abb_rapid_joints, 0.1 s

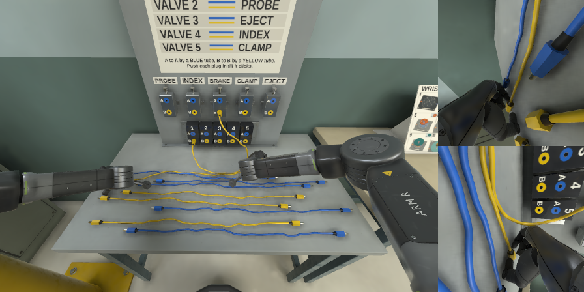R joints 91 21 -123 85 31 -76 62, 597 -206 1, 17 -70 -69, 97 23 1, 13, tips 17 27 106, 17 67 107, 6 44 74, -10 40 66, -21 39 59. L joints 91 53 -123 96 30 -82 67, 491 472 2, -21 69 -70, -96 -29 0, 13, tips 17 -27 106, 17 -67 108, 7 -44 74, -10 -40 66, -22 -39 59. Torso joints 264. Base. Head 0 38. Camera 110 1 562, 75 0 -66, 0 -100 0
T_ROB_R: MoveAbsJ [90.6,20.9,-122.6,85.1,30.7,-76.0,61.9], vmax, fine, tool0;
T_ROB_R: g_MoveTo 12.7;
T_ROB_R: Set_thumb [16.9,27.5,105.7];
T_ROB_R: Set_index [17.3,66.7,107.4];
T_ROB_R: Set_middle [6.4,43.6,74.4];
T_ROB_R: Set_ring [-9.7,40.1,66.3];
T_ROB_R: Set_little [-20.9,39.1,59.1];
T_ROB_L: MoveAbsJ [90.9,53.5,-122.6,95.5,29.8,-82.1,66.9], vmax, fine, tool0;
T_ROB_L: g_MoveTo 13.3;
T_ROB_L: Set_thumb [16.8,-27.1,106.3];
T_ROB_L: Set_index [17.2,-66.9,107.9];
T_ROB_L: Set_middle [6.6,-43.8,74.0];
T_ROB_L: Set_ring [-9.6,-40.0,66.1];
T_ROB_L: Set_little [-21.6,-39.3,59.2];
Set_torso [264.5];
Set_base [0.0,0.0,0.0];
Set_head [0.1,37.6];

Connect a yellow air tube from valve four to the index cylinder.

T_ROB_R: MoveAbsJ [90.5,20.8,-122.7,84.8,30.8,-75.8,61.7], vmax, fine, tool0;
T_ROB_R: g_MoveTo 8.3;
T_ROB_R: Set_thumb [17.6,31.6,105.9];
T_ROB_R: Set_index [18.3,61.6,107.4];
T_ROB_R: Set_middle [6.4,43.7,74.6];
T_ROB_R: Set_ring [-9.8,40.2,65.4];
T_ROB_R: Set_little [-20.7,39.1,59.3];
T_ROB_L: MoveAbsJ [90.7,53.4,-122.7,95.3,29.9,-81.9,66.8], vmax, fine, tool0;
T_ROB_L: g_MoveTo 9.0;
T_ROB_L: Set_thumb [17.8,-31.0,106.3];
T_ROB_L: Set_index [18.2,-61.9,107.9];
T_ROB_L: Set_middle [6.6,-43.9,74.0];
T_ROB_L: Set_ring [-9.6,-40.0,65.9];
T_ROB_L: Set_little [-21.5,-39.3,58.8];
